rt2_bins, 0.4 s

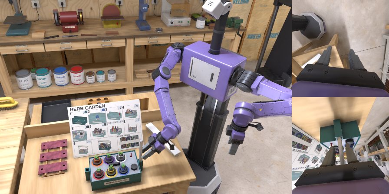R 638 25 124, 61 -36 -71, 51 86 0, 34. L 430 386 313, 0 0 -100, 85 53 0, 54. Base. Camera 1294 637 1152, -59 -56 -59, -71 71 4

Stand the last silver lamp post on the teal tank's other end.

0 107 120 182 131 135 159 163 128 128 128 128 128 128 107 128 128 128
